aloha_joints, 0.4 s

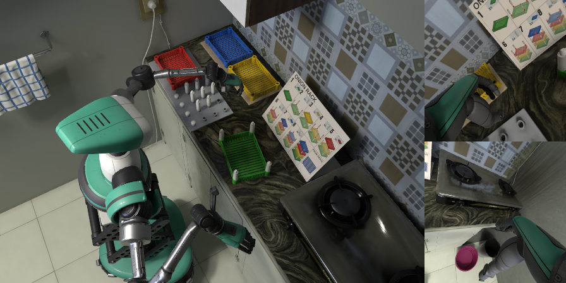R joints 122 105 -77 132 -101 100 -130, 341 -428 1143, 1 1 -100, 86 -51 0, 96, tips 15 -12 123, 21 106 124, 4 106 125, -13 107 122, -28 104 102. L joints 68 54 -52 90 54 -71 31, 621 307 972, 1 1 -100, -100 -3 -1, 30, tips 15 -24 124, 24 -69 125, 7 -69 125, -10 -41 66, -21 -39 59. Torso joints 253. Base. Camera 143 -824 2438, 17 52 -84, 95 -32 -1
[1.195, 0.947, -0.916, 1.568, 0.949, -1.242, 0.542, 0.31, 0.015, -0.024, 0.124, 0.024, -0.069, 0.125, 0.007, -0.069, 0.125, -0.010, -0.041, 0.066, -0.021, -0.039, 0.059, 2.125, 1.841, -1.346, 2.300, -1.760, 1.746, -2.261, 1.00, 0.015, -0.012, 0.123, 0.021, 0.106, 0.124, 0.004, 0.106, 0.125, -0.013, 0.107, 0.122, -0.028, 0.104, 0.102, 0.253, 0.000, 0.000, 0.000]

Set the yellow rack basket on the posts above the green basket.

[1.278, 0.820, -0.914, 1.134, 0.963, -1.138, 0.331, 0.31, 0.015, -0.024, 0.124, 0.024, -0.069, 0.125, 0.007, -0.069, 0.125, -0.010, -0.041, 0.067, -0.021, -0.039, 0.060, 2.124, 1.840, -1.346, 2.300, -1.760, 1.746, -2.261, 1.00, 0.015, -0.012, 0.123, 0.021, 0.106, 0.124, 0.004, 0.106, 0.125, -0.013, 0.107, 0.122, -0.028, 0.104, 0.102, 0.253, 0.000, 0.000, 0.000]
